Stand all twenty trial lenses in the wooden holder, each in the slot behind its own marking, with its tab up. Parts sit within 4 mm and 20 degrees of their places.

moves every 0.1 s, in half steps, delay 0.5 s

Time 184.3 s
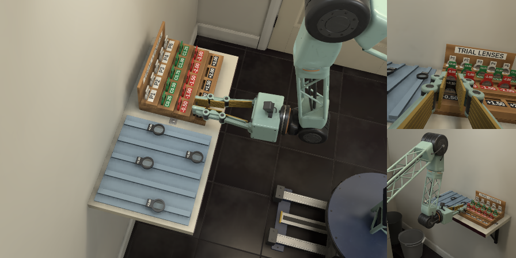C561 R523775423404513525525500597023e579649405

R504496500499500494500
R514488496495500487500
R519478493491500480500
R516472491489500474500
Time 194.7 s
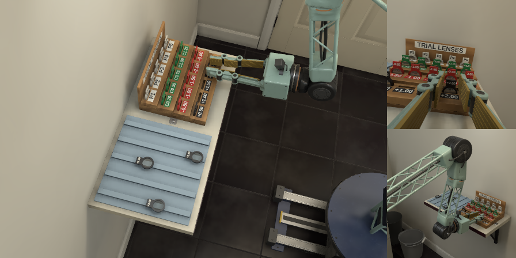C561 R536773460405517525526500597034e593647449

R493476437489496465500
R485484430490494462500
R478488427489496460500
R475492429489496460500
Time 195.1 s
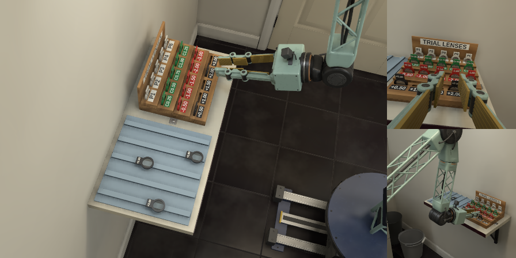C561 R541766453410536523525502597034e604621441

R469496428489496460500
R469502428489498460500
R468506426487500459500
R467508427489500460500
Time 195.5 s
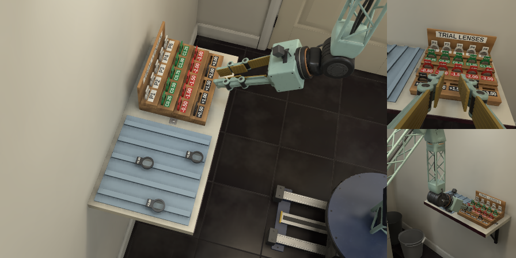C561 R539762439420558517523503597034e618598423

R466512430489500460500
R466518430490500462500
R464522431491500461500
R462524423492500463500
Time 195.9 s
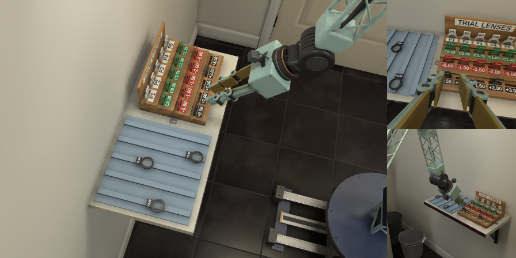C561 R532762423439579511523504597034e627586408

R461530430491502464500
R464532438491502464500
R465536444491504464500
R469540455492504466500
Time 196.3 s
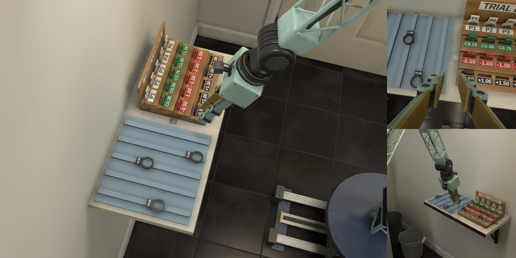C561 R525764409464593505525505597034e623588399

R478536474493504472500
R486532487495504480500
R495520499497502490500
R498510501496502498500
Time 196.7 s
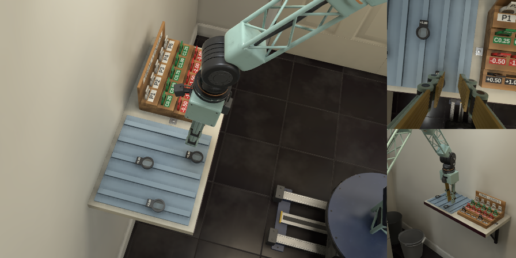C561 R516770393493600500528502596034e609601391

hold
R501500502499500503500
hold
hold
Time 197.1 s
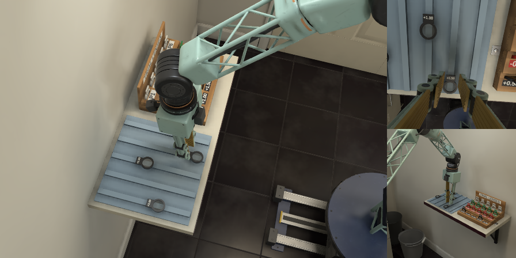C561 R512776387513599497531499595034e595619388

R500512500500496500500
R501524497500492500500
R499526498500492500500
R500520500500494500500
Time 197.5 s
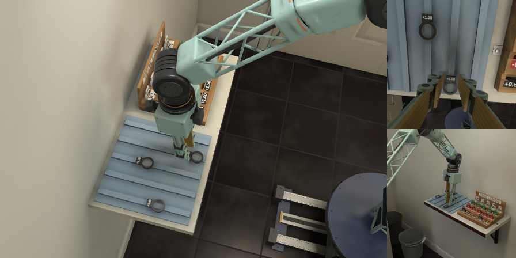C561 R512777387513599496531500595034e594620389

R500514500500494500500
R500510500
R500504500
hold
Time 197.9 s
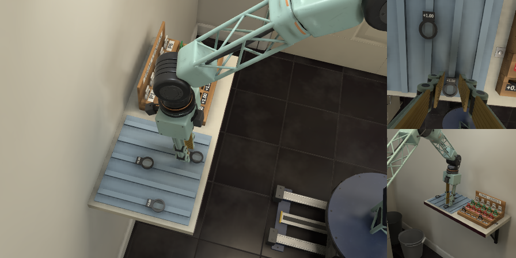C561 R512780387513599496528500596034e593622389

R500500500500500500479
hold
hold
hold
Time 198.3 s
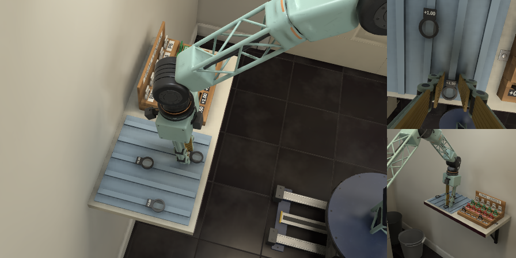C561 R512783387514599497525500597034e591624389

hold
hold
hold
hold
hold
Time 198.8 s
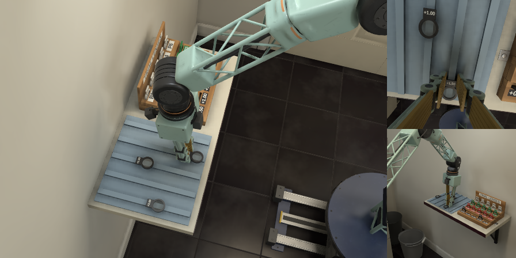C561 R512783387514599497525500597023e591624389

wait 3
R504486502502498511500
R508472507502498520500
R516458519504498530500
R517458529504498535500
R521460541503498537500
R521466548505500536500
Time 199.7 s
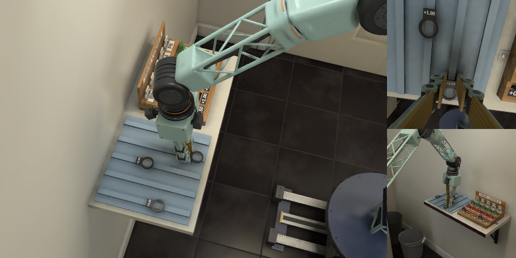C561 R512783387513599497525500597023e591624389

R523472551507500535500
R522474554507500535500
R522478554507500535500
R522484557508502534500
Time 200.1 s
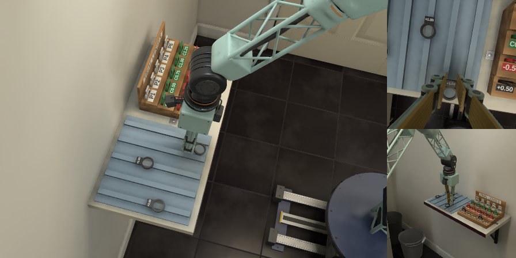C561 R515774392489599499522503597023e603607390

R522488557508502534500
R521490569509500536500
R519490561508502537500
R517494557509504536500
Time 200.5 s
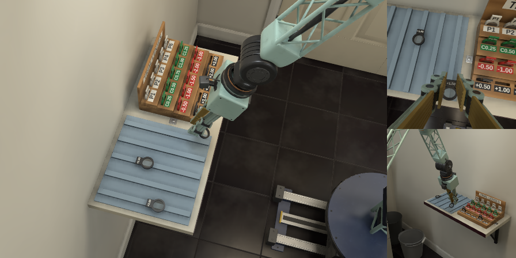C561 R520768404462592503521506598023e617593395

R516496560512504537500
R516498560512504537500
R514500559512504537500
R512504560512504537500
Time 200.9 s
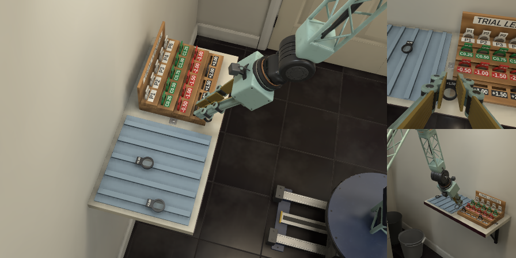C561 R525765416438578507520506598023e621590402

R509506559511506540500
R506510559511506540500
R501514553513506539500
R497518546513506539500
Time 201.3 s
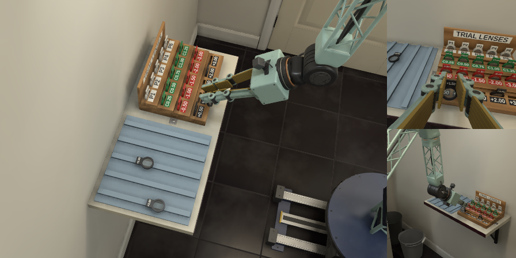C561 R529764429421559514521504598023e616596411

R492520530510504533500
R488520519509502527500
R491514508
R495510503502502508500
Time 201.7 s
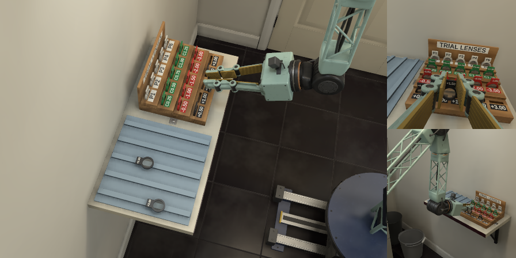C561 R532765442409536521523502597023e604614424

hold
R497504499500500500500
R499500498
R499500498
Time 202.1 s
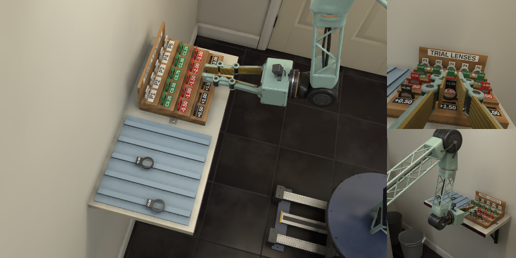C561 R530768448404516524525500597023e592637434

R499506498
R498514501
R498518501
R500520500
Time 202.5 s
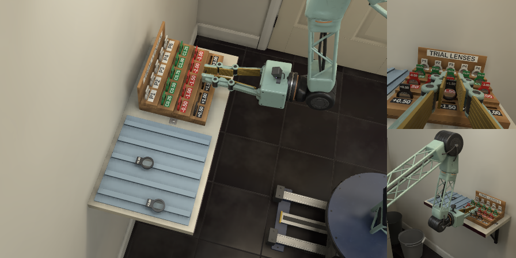C561 R530769448404513525525500597023e590641434

R500520500
R500522500
R500516500
R500506500
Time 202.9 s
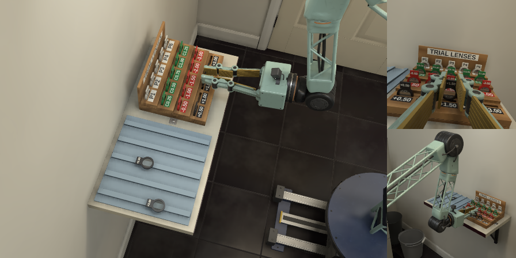C561 R530771448404514525525500597023e589642434

R500502500
hold
hold
R500502500500500500511
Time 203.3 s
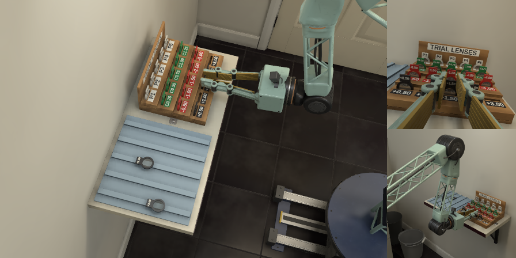C561 R530775448404514525525500597023e587648435

hold
hold
hold
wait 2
R506494499499500494500
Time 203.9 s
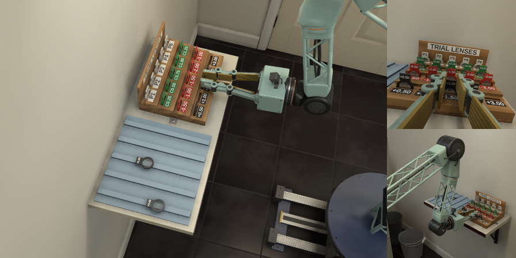C561 R530775448404513525525500597023e587649435

R519484493495500487500
R530470485491500480500
R528464477490500476500
R522460471489498474500
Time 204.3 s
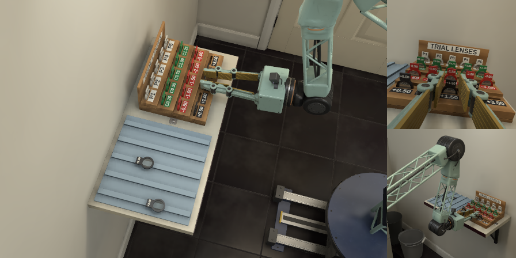C561 R530775448404513525525500597034e586649435

R506462462489496474500
R485468451490496471500
R466474439489494469500
R457480437488494468500
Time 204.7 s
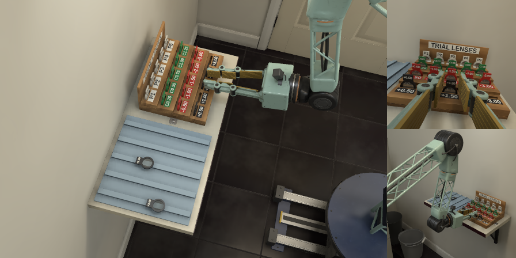C561 R533772447405522524525501597034e591638434

R450486439488494463500
R444492435488494463500
R443494438488496463500
R439500438488498463500
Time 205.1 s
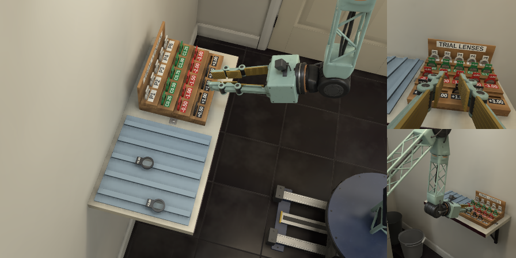C561 R534764438410540520523504597034e604613423

R438502437490498462500
R438506437491498464500
R437510440491498464500
R435514441492498466500
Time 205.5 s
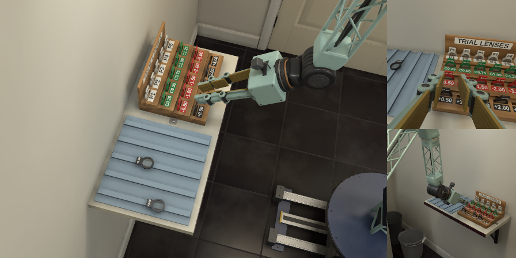C561 R524762424421561513521507598034e616595408

R435516441492500466500
R436522433494500466500
R435524436494502466500
R437526447495502468500
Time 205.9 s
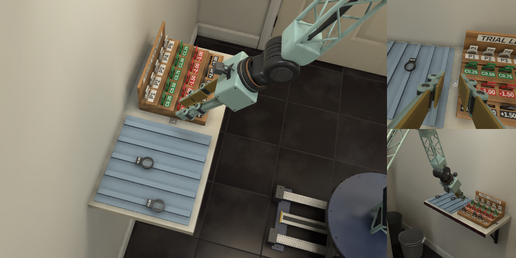C561 R510762411440580507522508597034e619592398

R438528448495502471500
R446532455494502474500
R455532466495504475500
R464530474496504477500
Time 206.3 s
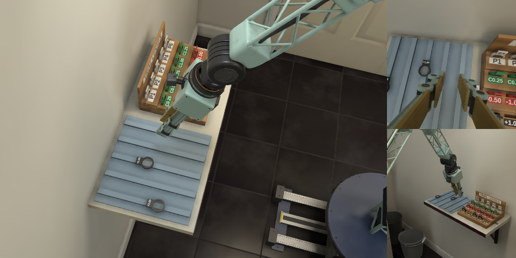C561 R495765397464593502524507597034e608602392

R474530483496502481500
R484526493497502488500
R493514500
hold
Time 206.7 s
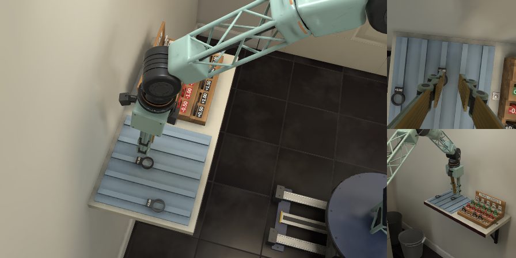C561 R482770386489599500528503596034e591624386

hold
R501502502
hold
hold
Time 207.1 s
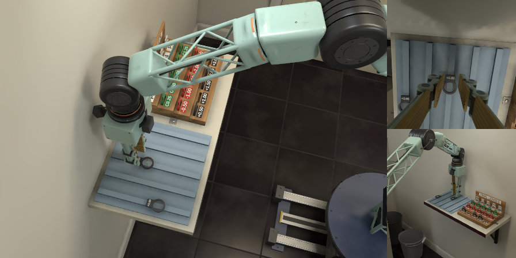C561 R476776382505600499531500595034e580645384

R499510498500498500500
R499522498500494500500
R499528498500492500500
R500522500500494500500
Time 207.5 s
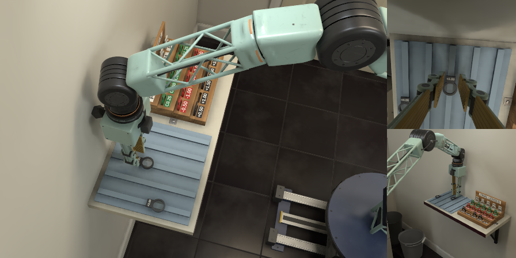C561 R476776382505600498531500595034e580645385

R500514500500496500500
R500508500
hold
hold
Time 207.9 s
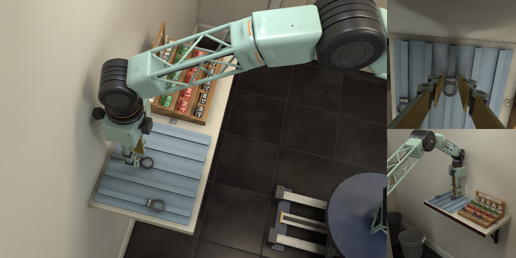C561 R476779382505600498529500596034e579646384

R500500500500500500479
hold
hold
hold
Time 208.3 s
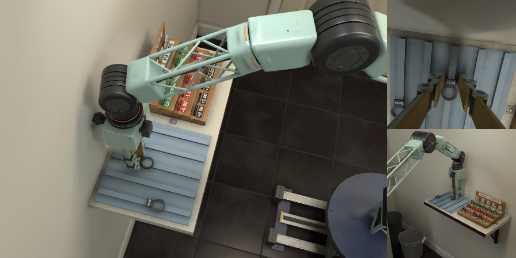C561 R476782382505600498525500597034e578649384

hold
hold
hold
hold
R506484503501498509500
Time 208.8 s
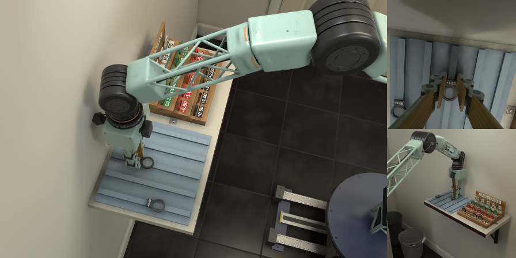C561 R476782382505600498525500597023e578649384

R514470508499498519500
R527458514500498528500
R533462520500498528500
R542462524502500527500
R550462531503500529500
R555466535503500533500
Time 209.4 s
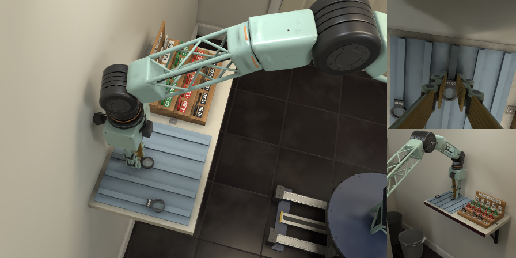C561 R476782382504600499525501597022e580646384

R561468541504500535500
R563472544506500534500
R563476544505502532500
R562478543505502532500
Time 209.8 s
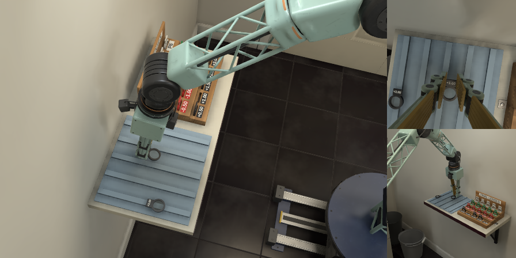C561 R483774386482598499523506597022e593620387

R560482544507502533500
R559484554507502533500
R557490550509504532500
R554492549510504533500
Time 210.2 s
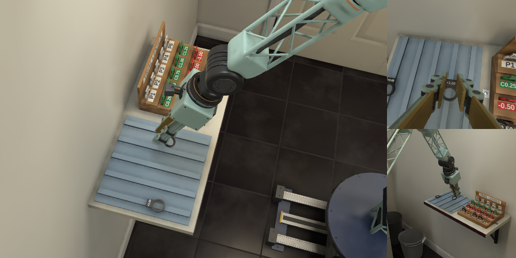C561 R496767395455589501521509597022e609600391

R552494549512506532500
R550496550512506532500
R545500550512506532500
R543504554513506534500
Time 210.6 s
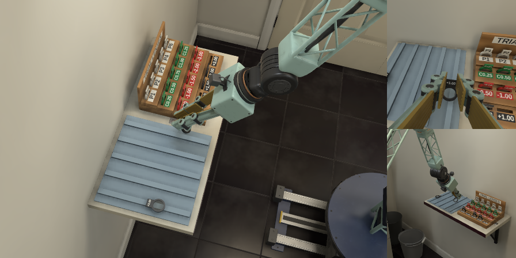C561 R510762404434575505519510598022e617593396

R535510556513508534500
R527516558513508534500
R513526555515508533500
R496532544513506534500
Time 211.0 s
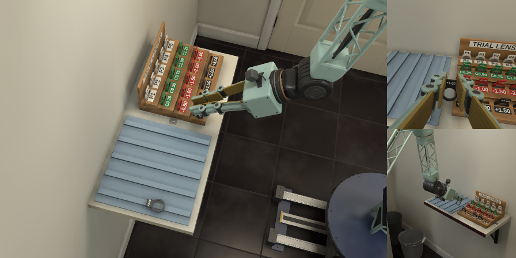C561 R522760415418556512520508598022e614597402

R481534532513504534500
R476534523513504530500
R478530513511502526500
R482520506506500518500
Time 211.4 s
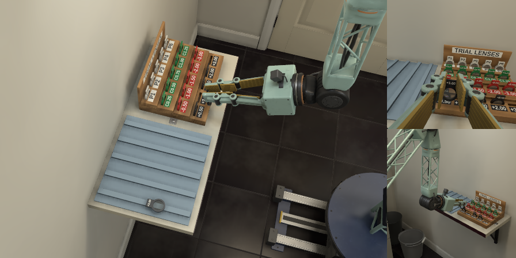C561 R531761427409536520523504597023e602613412

R491510501502500508500
R497504499
hold
hold
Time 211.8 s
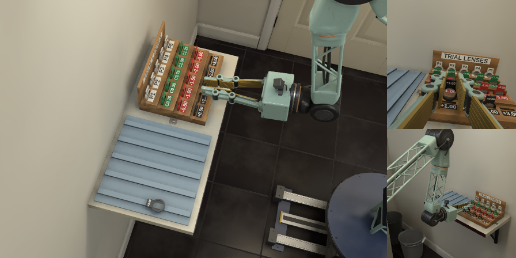C561 R529767435404514524525501597023e586640419

hold
R500506500
R500514500
R500518500499500498500
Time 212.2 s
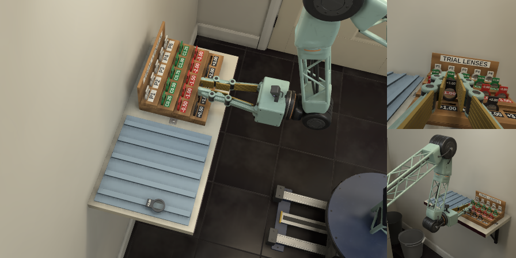C561 R527769435403505525525500597023e582650420

R498520501498500497500
R500520500498500492500
R500518500498500492500
R500512500499500494500
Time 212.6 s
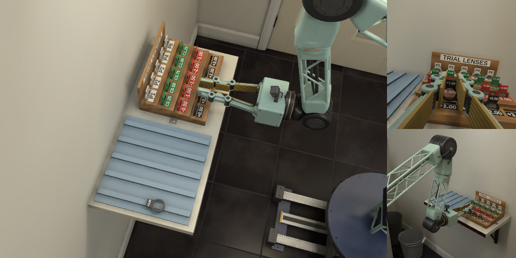C561 R527770435403506525525500597023e582650420

R500508500
R502502499
hold
hold
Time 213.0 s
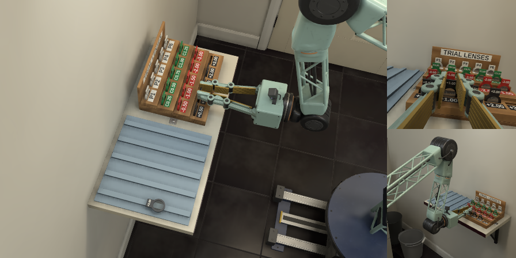C561 R527774435403508525525500597023e581653421

R502502499499500498511
hold
hold
hold
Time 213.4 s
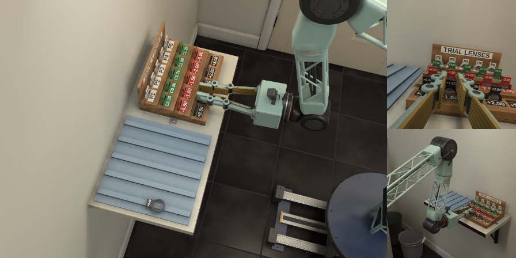C561 R526776435404510525525500597023e581652421

hold
hold
R507492496499500494500
R520480491494500485500
R525468479490500478500
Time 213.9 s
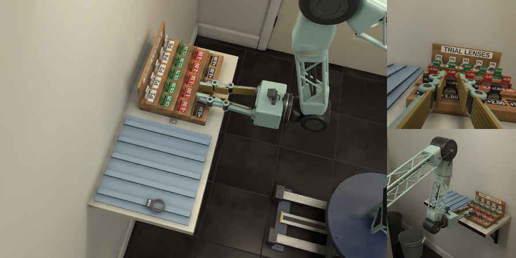C561 R527776435404510525525500597034e581653421

R514466464489498474500
R503466454488496472500
R491468445486494471500
R482472437485494470500
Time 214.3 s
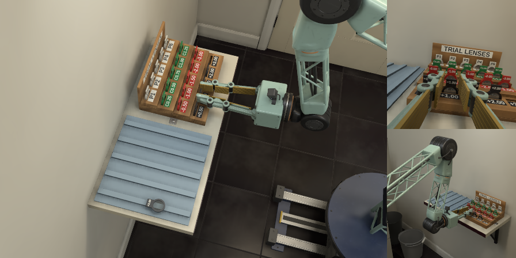C561 R527775435404512525525500597034e581651420

R474476427485492467500
R470480425486492464500
R466484425486494464500
R464488422486494464500
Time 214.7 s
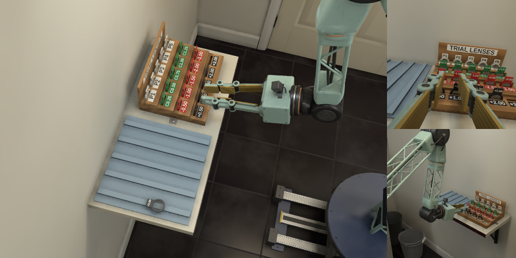C561 R530768428407529522524503597034e592627413

R465490423488494463500
R462494423487492461500
R460496419487492461500
R457500423490494462500
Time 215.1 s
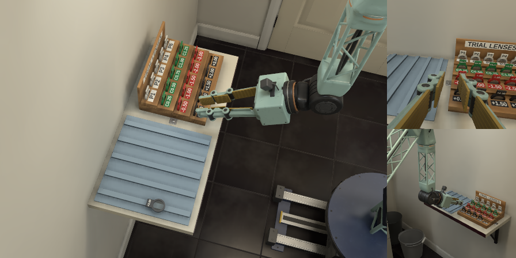C561 R525763413414550514521509597034e607604400

R456504421491496461500
R455508420491496461500
R454510418492496463500
R451514413497496463500
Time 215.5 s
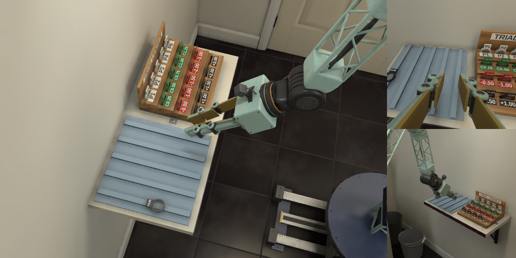C561 R517761396429571506520512597034e618591390

R450520411496496461500
R451526427495498464500
R452532433495498468500
R457536442496498470500
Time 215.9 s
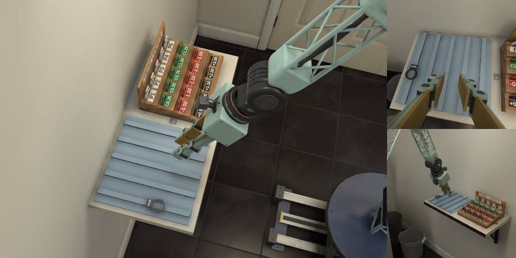C561 R507762379452588498521513597034e617592383

R461538458500500472500
R464540470499502475500
R471538482499502478500
R476538495500502479500
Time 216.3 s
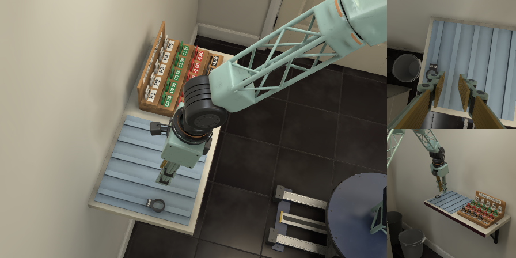C561 R496765361480598496522508597034e604607373

R487526501500502488500
R495516503
hold
hold
